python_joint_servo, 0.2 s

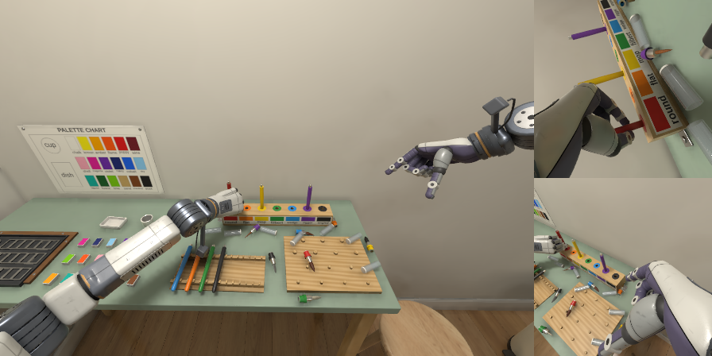R joints 90 65 -75 76 122 -73 7, 588 -330 260, -26 56 -79, 95 31 -9, 72, tips 15 -12 123, 15 106 124, 6 44 74, -10 40 66, -21 39 60. L joints 49 34 -54 90 32 -32 -45, 726 128 80, 87 17 -46, -20 98 -3, 1, tips 15 -35 124, 16 -57 125, 7 -45 63, -10 -43 56, -22 -42 51. Torso joints 627. Base. Camera 139 1 559, 84 1 -55, 1 -100 0
right.servo_j([1.577, 1.127, -1.311, 1.330, 2.122, -1.275, 0.122])
right.gripper.move(0.072)
right.move_thumb(0.015, -0.012, 0.123)
right.move_index(0.015, 0.106, 0.124)
right.move_middle(0.006, 0.044, 0.074)
right.move_ring(-0.010, 0.040, 0.066)
right.move_little(-0.021, 0.039, 0.060)
left.servo_j([0.850, 0.596, -0.939, 1.573, 0.560, -0.556, -0.794])
left.gripper.move(0.001)
left.move_thumb(0.015, -0.035, 0.124)
left.move_index(0.016, -0.057, 0.125)
left.move_middle(0.007, -0.045, 0.063)
left.move_ring(-0.010, -0.043, 0.056)
left.move_little(-0.022, -0.042, 0.051)
torso.move(0.627)
base.move(0.000, 0.000, 0.000)

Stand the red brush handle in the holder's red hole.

right.move_middle(0.006, 0.043, 0.075)
left.servo_j([0.832, 0.592, -0.940, 1.562, 0.545, -0.535, -0.793])
left.gripper.move(0.000)
left.move_thumb(0.015, -0.041, 0.122)
left.move_index(0.017, -0.052, 0.123)
left.move_little(-0.022, -0.042, 0.050)
